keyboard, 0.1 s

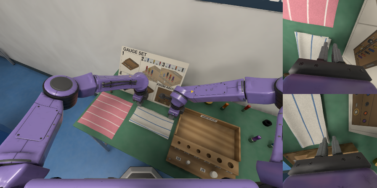R 178 666 326, 0 100 0, 43 0 90, 18. L -7 666 413, 0 100 0, 43 0 90, 18. Base. Head 0 54. Camera 711, 0 81 59, 100 0 0

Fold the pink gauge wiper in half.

R> a22 s7 L> a22 r1 s6
